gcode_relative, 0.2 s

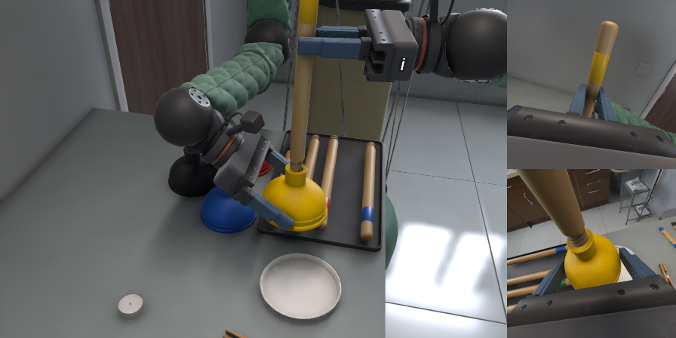R 828 -13 141, -3 80 -59, 100 3 0, 97. L 826 -6 399, 21 -98 0, -98 -21 0, 21. Camera 1382 82 632, -76 -22 -61, -27 96 0

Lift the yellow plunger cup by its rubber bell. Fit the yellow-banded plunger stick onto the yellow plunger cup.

T1 G91 G1 X0.0 Y0.0 Z0.0 A0.0 B0.0 C0.0 S96.0
T2 G91 G1 X-0.2 Y-0.1 Z-0.5 A0.0 B0.0 C0.0 S0.0
